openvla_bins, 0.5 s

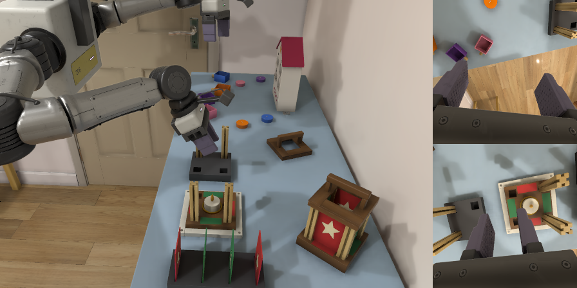R -17 -1 793, 48 75 46, -5 55 -83, 34. L 2 -343 1048, 4 90 43, -40 41 -82, 94. Base. Camera 617, 1 -83 -55

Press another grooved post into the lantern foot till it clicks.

155 80 206 129 128 126 92 128 128 128 128 128 128 255 128 128 128
